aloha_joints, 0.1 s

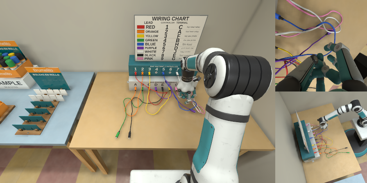R joints 9 26 97 -9 63 -156, 572 -115 940, -13 -12 -98, -88 48 6, 27, tips 0 24 106, 26 -9 147, 16 23 147, 5 -11 125, 23 9 79. Torso joints 608. Base. Head 0 45. Camera 24 186 1557, 71 0 -71, 0 -100 0
[0.154, 0.452, 1.696, -0.159, 1.107, -2.724, 0.17, 0.000, 0.024, 0.106, 0.026, -0.009, 0.147, 0.016, 0.023, 0.147, 0.005, -0.011, 0.125, 0.023, 0.009, 0.079, 0.608, 0.000, 0.000, 0.000, 0.001, 0.785]

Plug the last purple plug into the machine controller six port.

[0.149, 0.458, 1.718, -0.169, 1.071, -2.771, 0.22, 0.000, 0.028, 0.100, 0.027, -0.010, 0.147, 0.017, 0.023, 0.147, 0.012, -0.017, 0.113, 0.021, 0.007, 0.092, 0.608, 0.000, 0.000, 0.000, 0.001, 0.785]
